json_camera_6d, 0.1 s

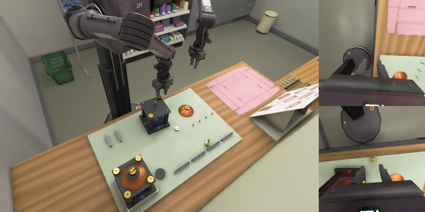R 14 -71 981, -5 62 78, 85 -39 37, 42. L 222 -265 1069, -6 62 78, 51 69 -51, 29. Base. Camera 818, 6 -62 -78
{"right": {"position": [0.014, -0.071, 0.981], "rotation": [-0.530, -0.679, 0.508, 0.846, -0.386, 0.367], "gripper": 0.042}, "left": {"position": [0.222, -0.265, 1.069], "rotation": [0.859, -0.368, 0.355, 0.509, 0.690, -0.514], "gripper": 0.029}, "base": [0.000, 0.000, 0.000]}

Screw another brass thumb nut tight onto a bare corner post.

{"right": {"position": [0.014, -0.069, 0.985], "rotation": [-0.530, -0.679, 0.508, 0.846, -0.386, 0.367], "gripper": 0.042}, "left": {"position": [0.222, -0.265, 1.069], "rotation": [0.859, -0.368, 0.355, 0.508, 0.690, -0.515], "gripper": 0.029}, "base": [0.000, 0.000, 0.000]}
